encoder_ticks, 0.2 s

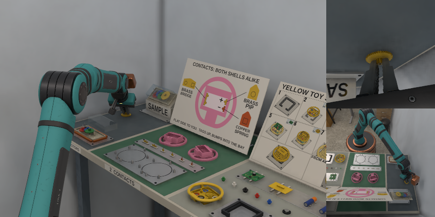R joints -46 32 76 0 32 0, 782 737 819, 45 45 -77, -71 70 0, 8. Camera -146 -917 1513, 53 78 -34, 83 -56 1
1528,2408,2916,2044,2417,2053,8

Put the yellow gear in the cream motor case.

1529,2409,2916,2044,2417,2053,0
